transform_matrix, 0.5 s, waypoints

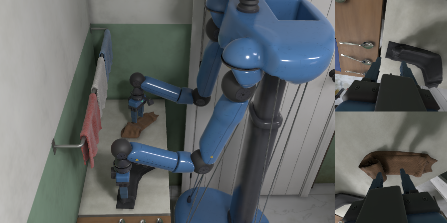R 443 -254 850, 3 4 -100, -51 -86 -5, 49. L 479 248 885, 0 0 -100, 0 -100 0, 55. Base. Camera 364 1187 2014, -4 -79 -62, -100 4 2
right matrix: 0.863 -0.505 0.027 0.443 -0.506 -0.862 0.042 -0.254 0.002 -0.050 -0.999 0.850; gripper: 0.049
left matrix: 1.000 -0.005 -0.001 0.479 -0.005 -1.000 0.000 0.248 -0.001 0.000 -1.000 0.885; gripper: 0.055
base: 0.000 0.000 0.000

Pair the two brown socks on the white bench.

right matrix: 0.863 -0.487 -0.138 0.463 -0.506 -0.829 -0.239 -0.221 0.002 0.276 -0.961 0.850; gripper: 0.052
left matrix: 1.000 -0.005 -0.001 0.480 -0.005 -1.000 -0.001 0.248 -0.001 0.001 -1.000 0.884
